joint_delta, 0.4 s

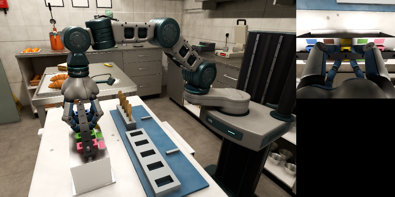R joints 39 -37 42 57 -2 78 -37, 694 -120 984, 6 1 -100, 80 60 5, 46, tips 0 -33 156, 32 0 157, 0 33 157, -33 0 157. Torso joints 570. Base. Camera 776 420 1297, -48 -77 -41, -85 53 0

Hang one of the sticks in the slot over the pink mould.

R494507496491498513501508t500496500i504500500m500504500r495500500 B500500500
